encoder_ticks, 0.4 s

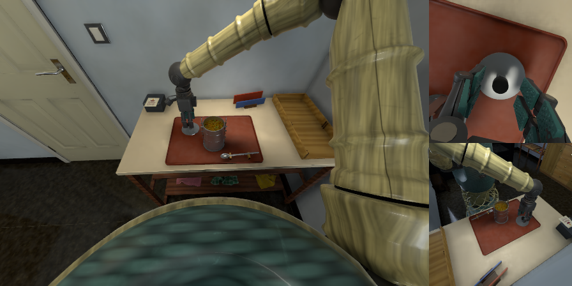R joints 125 9 52 103 -56 -57 -17, 670 100 69, 0 0 -100, 100 -4 0, 55. Torso joints 401. Base. Camera 126 -4 560, 62 -3 -78, -5 -100 0
3474,2156,2634,3216,1406,1401,1851,55,401,0,0,2048

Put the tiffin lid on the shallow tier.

3466,2151,2623,3219,1398,1416,1855,55,401,0,0,2048
